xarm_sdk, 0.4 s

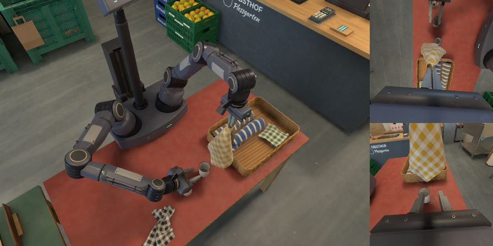R 543 -47 200, 0 87 -50, 100 0 0, 36. L 543 134 442, 0 0 -100, -100 -1 0, 2. Base. Camera 894 -352 1216, -48 35 -80, 60 80 -1
right.set_servo_cartesian([543.2, -46.5, 200.3, -179.7, -60.1, 89.8])
right.set_gripper_position(277)
left.set_servo_cartesian([543.1, 133.7, 441.6, -179.9, -0.1, -89.4])
left.set_gripper_position(16)
base.move(0.0, 0.0, 0.0)

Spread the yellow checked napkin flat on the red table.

left.set_servo_cartesian([543.1, 133.7, 441.7, -179.9, -0.1, -89.4])
left.set_gripper_position(23)
base.move(0.0, -0.2, 0.0)
